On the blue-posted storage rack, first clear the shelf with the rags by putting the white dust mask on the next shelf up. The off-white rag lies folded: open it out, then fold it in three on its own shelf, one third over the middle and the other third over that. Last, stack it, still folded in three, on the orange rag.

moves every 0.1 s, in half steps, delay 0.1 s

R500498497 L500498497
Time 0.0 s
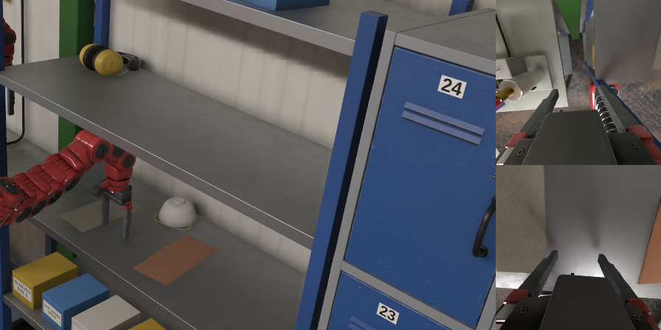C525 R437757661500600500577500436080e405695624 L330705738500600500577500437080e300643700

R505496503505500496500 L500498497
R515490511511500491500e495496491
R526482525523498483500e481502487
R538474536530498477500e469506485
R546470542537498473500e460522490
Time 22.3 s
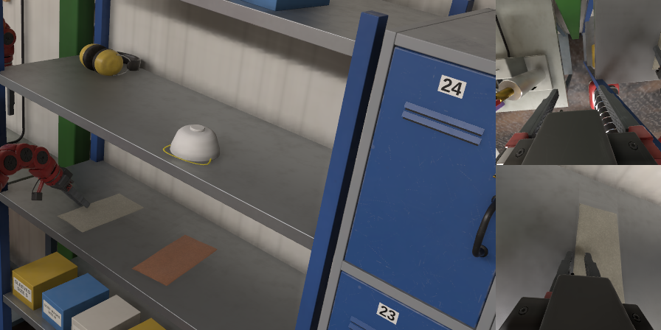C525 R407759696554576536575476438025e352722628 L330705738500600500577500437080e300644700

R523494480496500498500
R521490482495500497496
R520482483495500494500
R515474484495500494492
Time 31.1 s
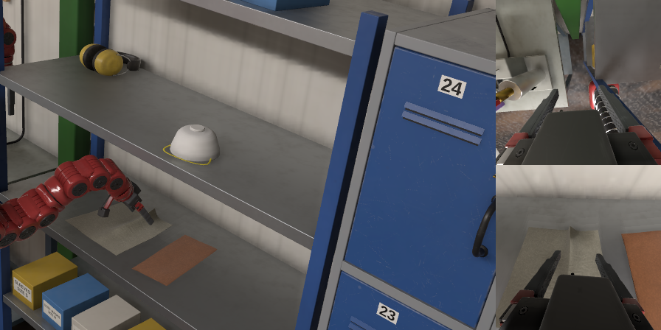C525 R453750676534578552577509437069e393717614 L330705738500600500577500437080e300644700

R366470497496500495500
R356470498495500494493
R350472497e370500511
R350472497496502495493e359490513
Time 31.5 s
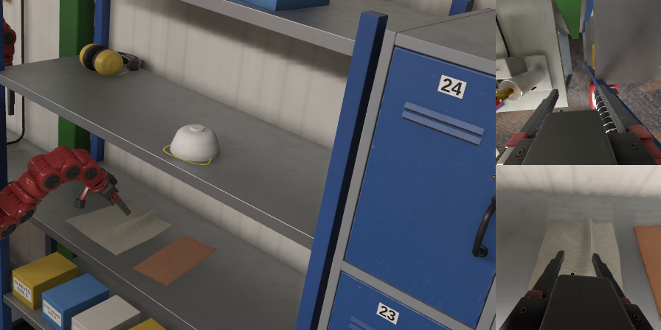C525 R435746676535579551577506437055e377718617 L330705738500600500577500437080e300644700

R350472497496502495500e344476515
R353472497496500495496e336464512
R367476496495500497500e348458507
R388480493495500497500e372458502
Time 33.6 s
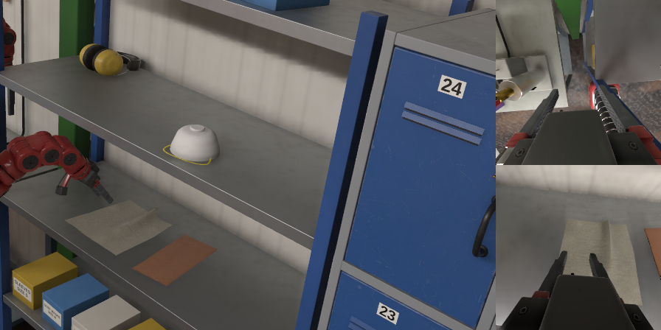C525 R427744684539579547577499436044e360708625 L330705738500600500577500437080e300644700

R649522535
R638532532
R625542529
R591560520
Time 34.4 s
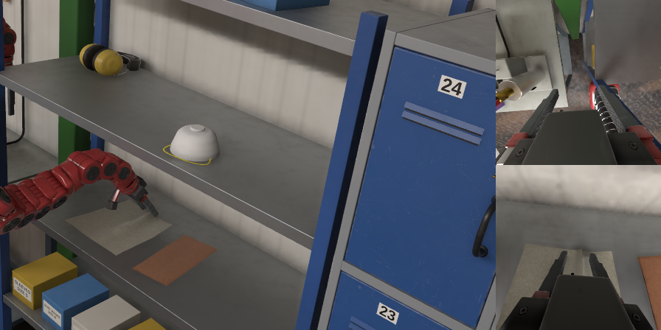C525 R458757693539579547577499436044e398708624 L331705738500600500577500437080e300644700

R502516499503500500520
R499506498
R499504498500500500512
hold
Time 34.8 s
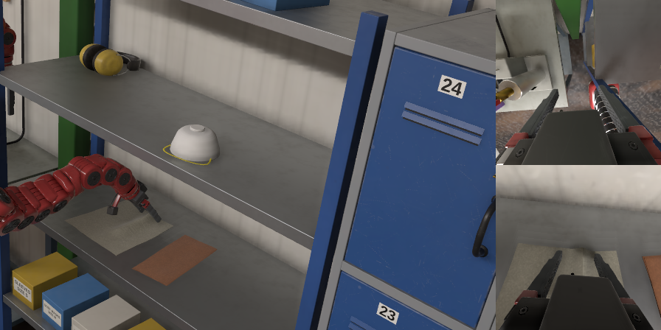C525 R459760693539579548577500436071e399710623 L330705738500600500577500437080e300644700

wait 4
R500502497
R499494496
R497480497
R493456492
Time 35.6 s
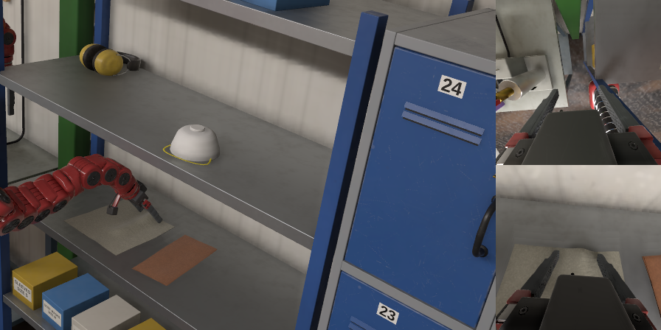C525 R459760693539579548577500436075e399710623 L330705738500600500577500437080e300644700

R485434486500498500495
R467436481500500500497
R448448479500500500492
R417468474
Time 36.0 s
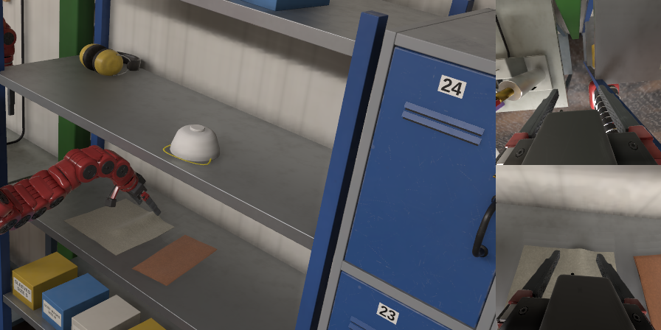C525 R456752692539579548577500437072e397708624 L330705738500600500577500437080e300644700

R395474469500500500489e382506509 Le504496502
R378474465e365504508
R370474462500500500495
R367476459
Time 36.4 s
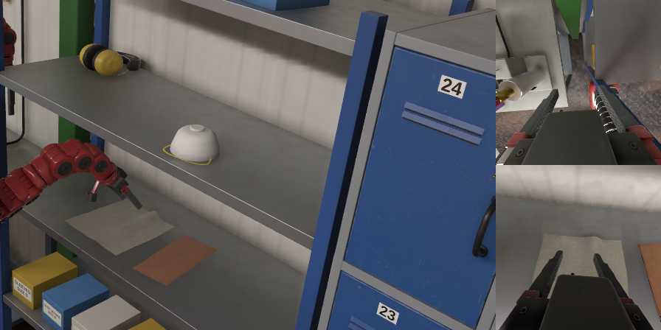C525 R442747688539578549578500437057e381709625 L330705738500600500577500437080e300643700

R366478457498502501495
R367476459
R367474459498502501495
R367476459
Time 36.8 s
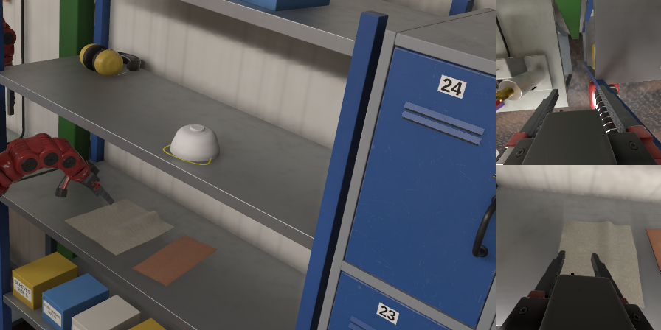C525 R422743683539578549578501437047e359709624 L330705738500600500577500437080e300644700

R371476460
R388478467
R410480472e419486480
R439488481e447490487
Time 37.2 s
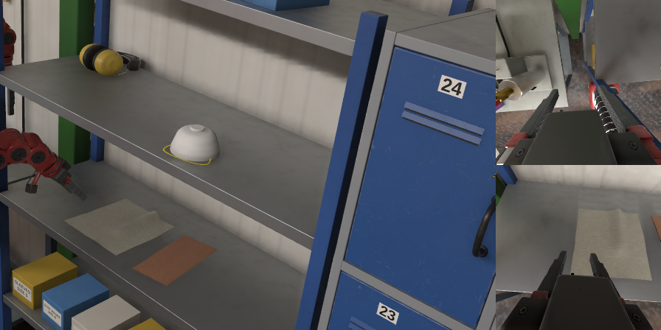C525 R404740677539578549577501437046e341708620 L330705738500600500577500437080e300644700

R468492488497500500497
hold
hold
R499498496500500500500
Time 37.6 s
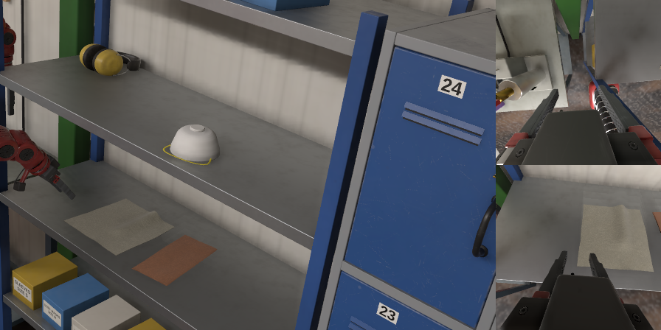C525 R398739676539579548577500437043e334707618 L330705738500600500577500437080e300644700

hold
hold
hold
hold
R524502506500500500496
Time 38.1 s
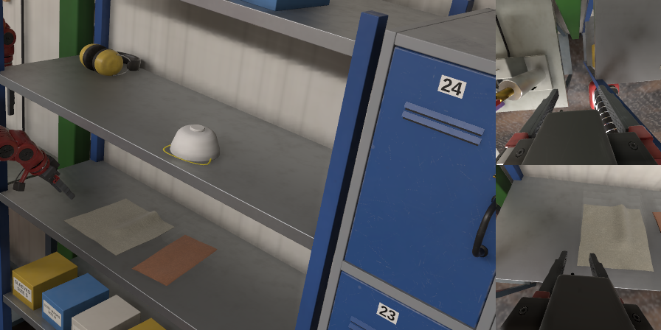C525 R398739676539579548577500437043e334707618 L330705738500600500577500437080e300644700

R551506514500500500489
R587512525
R614516531501500502493
R631520535
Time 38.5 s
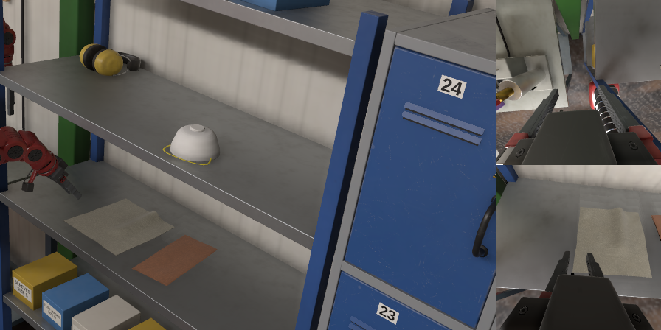C525 R405740678539579547577500436026e339707620 L330705738500600500577500437080e300644700

R638520537503500500493
R640520538
R642520536502500499493
R642522536
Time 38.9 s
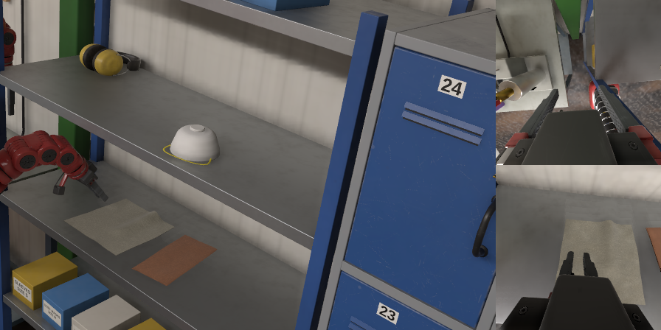C525 R425744685539579547577500436012e358708625 L330705738500600500577500437080e300644700

R642522536501498502496
R642524536
R641524535503500500495
R625530529
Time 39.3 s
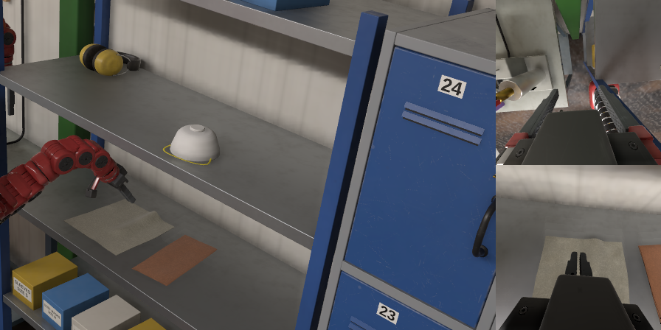C525 R446747692539579547577499437000e382707626 L330705738500600500577500437080e300644700

R605538521503500500500
R569548507
R536548498
R511548491
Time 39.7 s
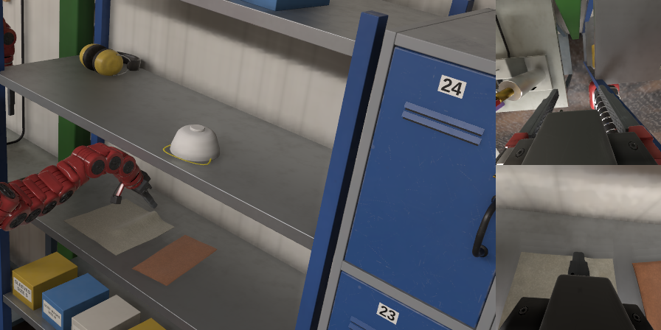C525 R461753695539579547577499436000e402704625 L331705738500600500577500437080e300644700

R499536490
R491516489
R488488489
R487462490
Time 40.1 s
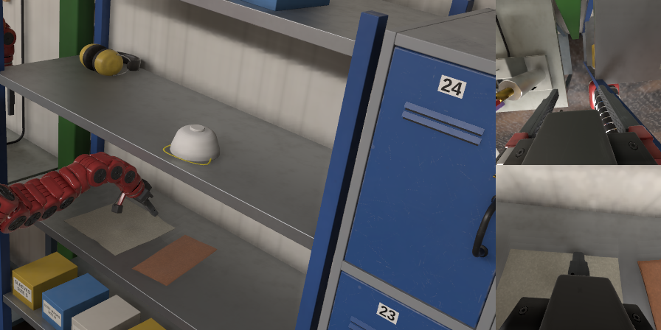C525 R462758694539579548577500436000e403708623 L330705738500600500577500437080e300644700

R482448489500500500510
R467450486500500500507
R446462483500500500511
R415468475
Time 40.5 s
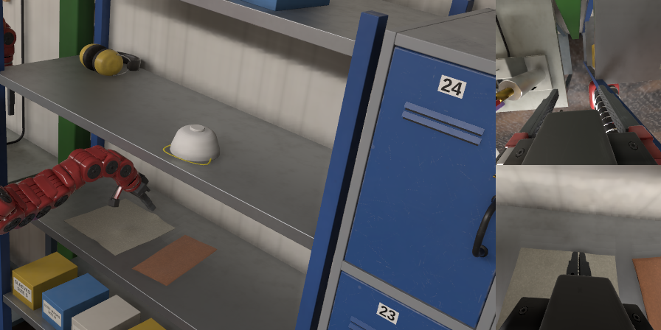C525 R459752693539579548577500437008e399707623 L330705738500600500577500437080e300644700

R390472470500500500515
R374474463e355506509
R368472460500502500507e349498506
R366474457
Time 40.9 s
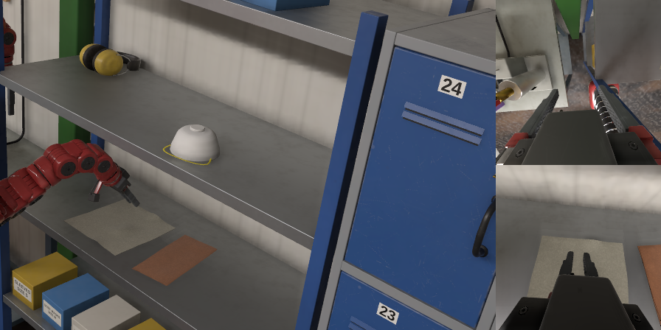C525 R443747689539578549578500437025e383709625 L330705738500600500577500437080e300644700

R364476456498502501507
R363476457
R364474458497502500507
R361474458
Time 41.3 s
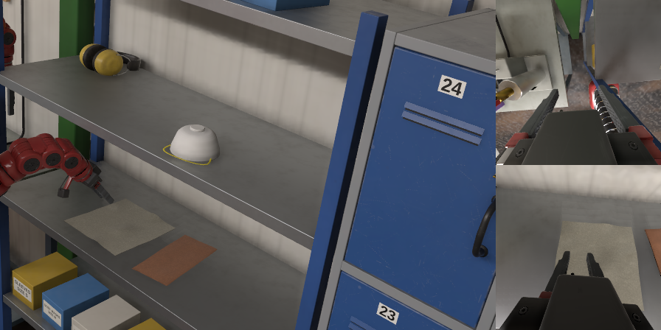C525 R423743683539578549577501437039e360708624 L330705738500600500577500437080e300644700

R365474460497500500504
R385476464
R407478472
R439486481
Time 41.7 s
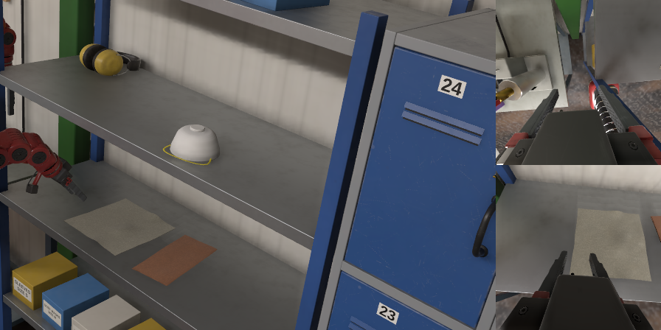C525 R404740677539579548577501437044e341707620 L330705738500600500577500437080e300644700

R467490489
hold
hold
hold
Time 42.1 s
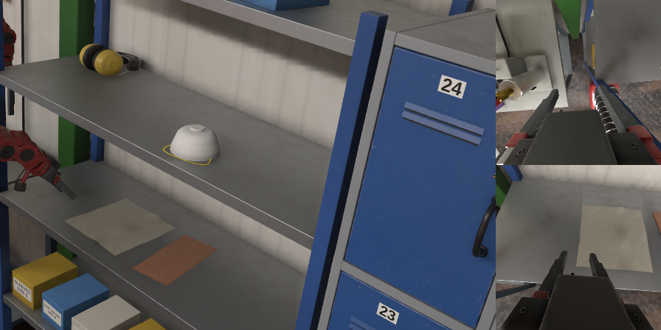C525 R399739676539579548577500437044e334706618 L330705738500600500577500437080e300644700

hold
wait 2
R515510514499500498496
R530526529497502497490
R551546554496502495500
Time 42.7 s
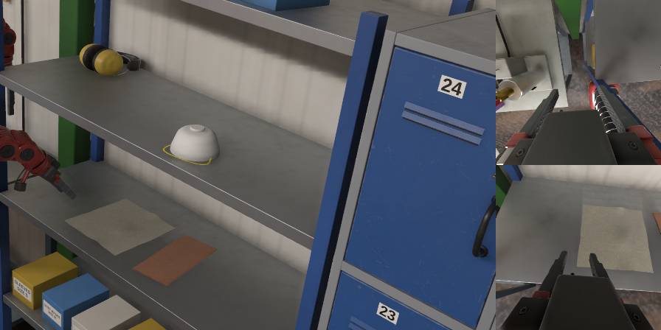C525 R399740677539579547577500437044e335706618 L330705738500600500577500437080e300644700

R567558569495502494490
R576568580496502493500
R578572581495502494497
R570566572496500493500
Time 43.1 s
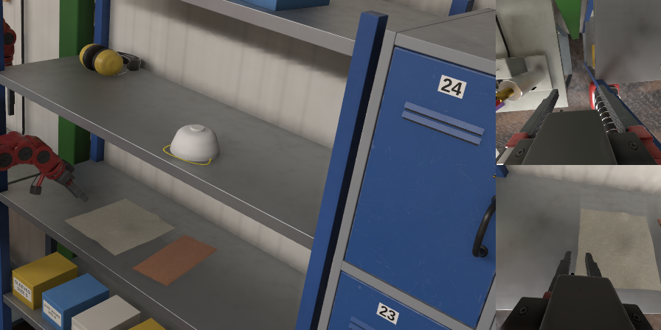C525 R408748687543579544576495435024e344710623 L330705738500600500577500437080e300644700

R557556557496500495500
R539546533
R523534515
R511524501
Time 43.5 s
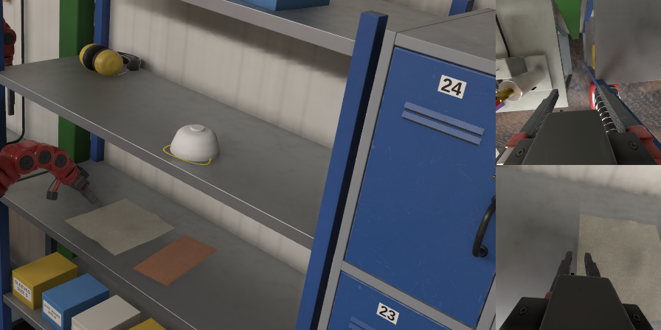C525 R417757696545579542576491435024e356714628 L330705739500600500577500437080e300644700

R506518495
R509510492
R514502488
R517498486
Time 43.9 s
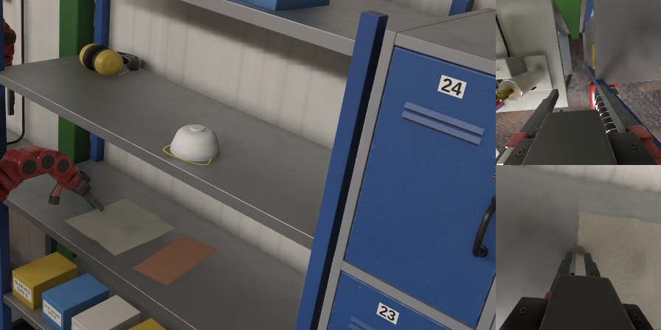C525 R418760696545579542576491435024e358716627 L330705738500600500577500437080e300644700

R518496484
R517492483493500492500
R515486484486500483496
R515478484480500477500
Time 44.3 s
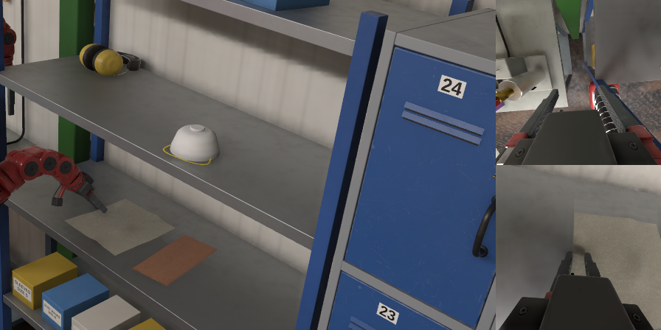C525 R421759694546579541576490435024e359716627 L330705738500600500577500437080e300644700

R515470484479500473492
R515468484485500479500
R516470481
R521478479
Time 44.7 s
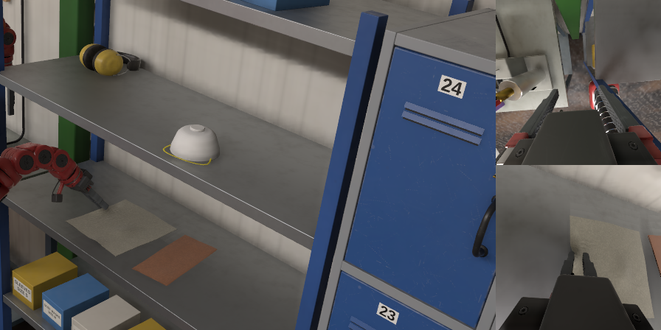C525 R423756692555576534574474437016e358716629 L330705739500600500577500437080e300644700

R523488478500500500500
R521502479508500509500e521494490
R517514483517500520500e524494482
R511514488523500527500e527492479
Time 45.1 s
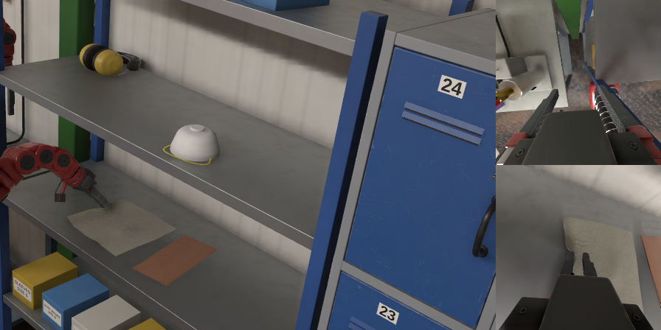C525 R426755689555576534574475437016e358716628 L330705738500600500577500437080e300644700

R506510492526500530484e533496480
R499504498523502527500e528494487
R491502505520500523500
R490500506
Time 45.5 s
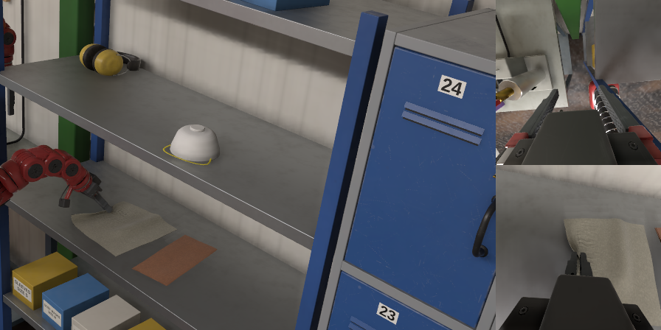C525 R427756688544579544576494435002e362715625 L330705738500600500577500437080e300644700

hold
hold
hold
hold
hold
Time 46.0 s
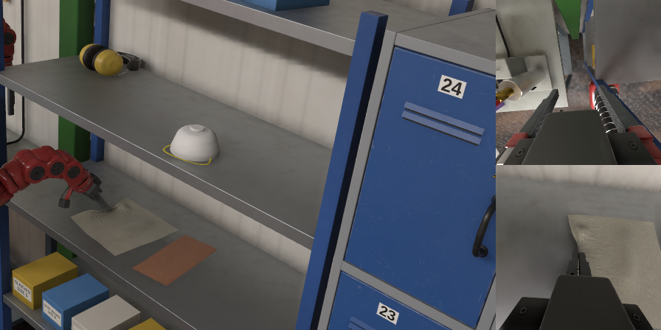C525 R426756690540579547576500435002e362714624 L330705738500600500577500437080e300644700

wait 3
R490498506
R479496513500500503500
R473496518
R475494517
R485486510505500506500
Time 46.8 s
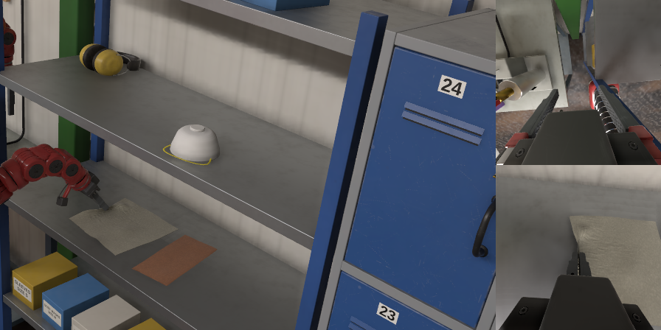C525 R423756692540579547576500435002e362713625 L330705738500600500577500437080e300644700

R496474501510500512500
R509464489516500518500
R520462480518500521500
R532466470521500524500
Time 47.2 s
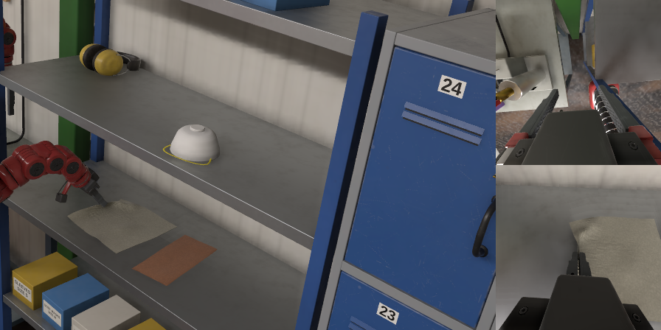C525 R422753692535579550576507435002e362712625 L330705738500600500577500437080e300644700

R542472464523500527500e564502474
R550482457527500532500
R550494454530500535500
R550506457533500538500
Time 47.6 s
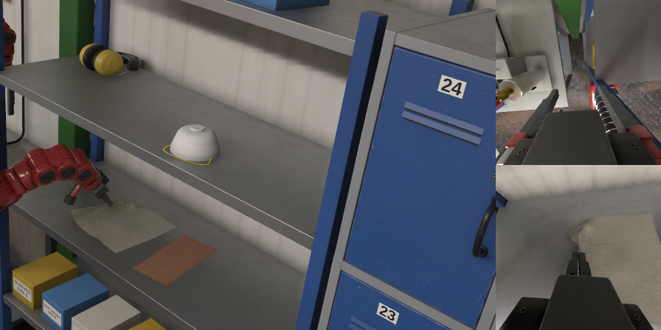C525 R428750687524577559573526437002e369711622 L330705738500600500577500437080e300644700

R547520460535500541500e594538438
R540534463535500541500
R534540466535500541510
R528528471528500529500
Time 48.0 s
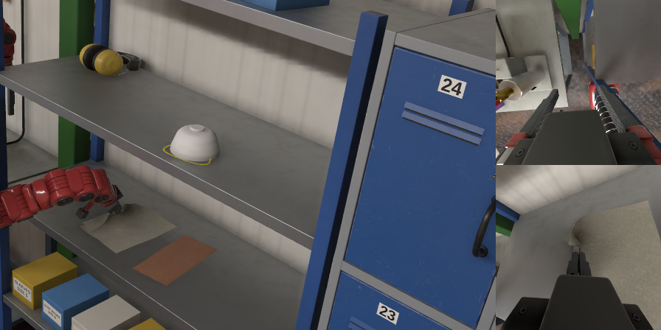C525 R435753682510569572566550443002e382715614 L330705738500600500577500437080e300644700

R526510475517500517514
R529492472504500502500
R534488469492498491504
R543484461483500480500
